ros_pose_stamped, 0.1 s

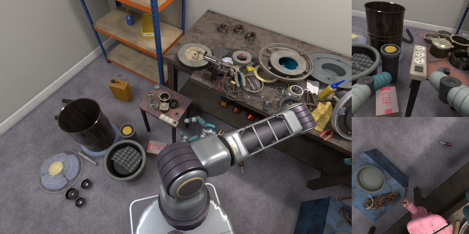R 717 2 1017, 0 0 -100, 0 100 0, 202, tips 0 -119 232, 37 116 235, 0 116 235, -37 116 235. L 176 615 560, -74 59 -32, 59 80 13, 68, tips 0 49 232, 37 -159 211, 0 -47 234, -37 -160 211. Camera -9 68 1693, 11 49 -86, 98 -22 0
right_pose: {position: {x: 0.7167, y: 0.0022, z: 1.0174}, orientation: {x: 0.001, y: -1.000, z: 0.001, w: 0.000}}
right_gripper: {position: 0.2017}
right_thumb: {thumb_x: 0.0000, thumb_y: -0.1190, thumb_z: 0.2321}
right_index: {index_x: 0.0368, index_y: 0.1163, index_z: 0.2347}
right_middle: {middle_x: 0.0000, middle_y: 0.1164, middle_z: 0.2347}
right_ring: {ring_x: -0.0368, ring_y: 0.1164, ring_z: 0.2347}
left_pose: {position: {x: 0.1762, y: 0.6152, z: 0.5595}, orientation: {x: -0.218, y: -0.782, z: -0.231, w: 0.537}}
left_gripper: {position: 0.0682}
left_thumb: {thumb_x: 0.0000, thumb_y: 0.0494, thumb_z: 0.2318}
left_index: {index_x: 0.0368, index_y: -0.1594, index_z: 0.2109}
left_middle: {middle_x: 0.0000, middle_y: -0.0471, middle_z: 0.2345}
left_ring: {ring_x: -0.0368, ring_y: -0.1596, ring_z: 0.2108}

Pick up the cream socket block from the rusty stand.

right_pose: {position: {x: 0.7167, y: 0.0023, z: 1.0172}, orientation: {x: 0.001, y: -1.000, z: 0.001, w: 0.001}}
left_pose: {position: {x: 0.1770, y: 0.6276, z: 0.5602}, orientation: {x: -0.263, y: -0.756, z: -0.229, w: 0.554}}
left_gripper: {position: 0.0680}
left_thumb: {thumb_x: 0.0000, thumb_y: 0.0494, thumb_z: 0.2317}
left_index: {index_x: 0.0369, index_y: -0.1652, index_z: 0.2052}
left_middle: {middle_x: 0.0000, middle_y: -0.0468, middle_z: 0.2343}
left_ring: {ring_x: -0.0369, ring_y: -0.1655, ring_z: 0.2049}
